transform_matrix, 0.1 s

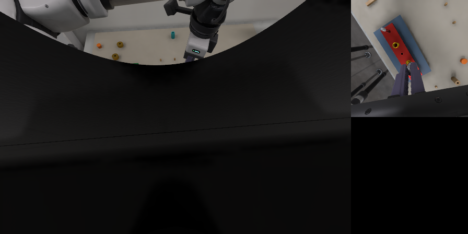R 540 -70 1062, 3 19 -98, 95 -30 -2, 7. Base. Head -5 69. Camera 226 -5 1423, 36 -3 -93, -8 -100 0
matrix: 0.296 0.955 0.035 0.540 0.936 -0.297 0.189 -0.070 0.191 -0.024 -0.981 1.062; gripper: 0.007
base: 0.000 0.000 0.000
head: -0.084 1.199

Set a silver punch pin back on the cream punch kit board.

matrix: 0.490 0.856 0.166 0.556 0.801 -0.517 0.303 -0.115 0.345 -0.015 -0.938 1.060; gripper: 0.000
head: -0.084 1.198
